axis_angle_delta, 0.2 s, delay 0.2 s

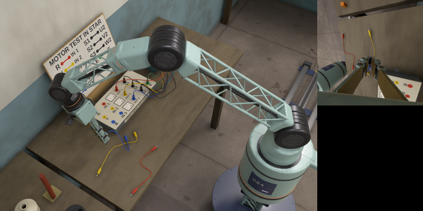R 429 -692 919, -12 37 -92, -15 -93 -35, 10. Base. Camera 1029 17 2281, -51 -35 -78, -55 83 -1

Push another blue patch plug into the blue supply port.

position: -7.0 -3.9 0.0; rotation: -0.37 0.93 0.00 29.2; gripper: 0.0
